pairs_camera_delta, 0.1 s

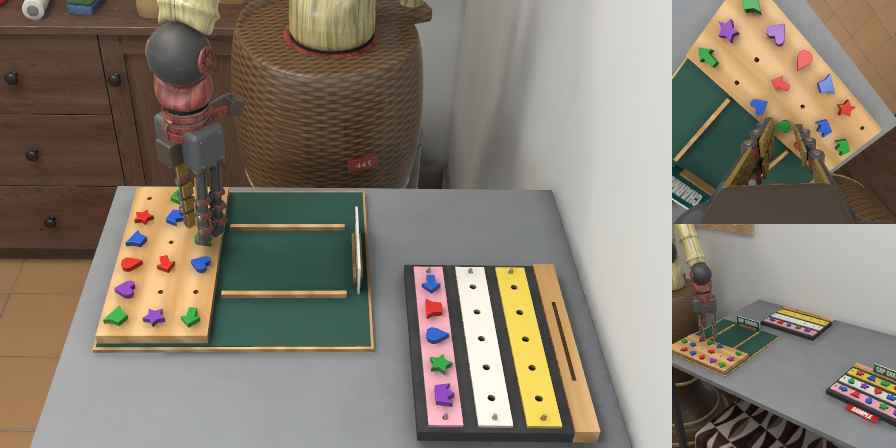R -202 -5 1266, -1 77 64, -74 -43 51, 33. Base. Camera 871, 1 -77 -64

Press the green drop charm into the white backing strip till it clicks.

position x=+0 y=+6 z=+6 rotation rx=+0.1 ry=-0.4 rz=-0.3 | base forward=+0 left=+0 turn_left=+0.0
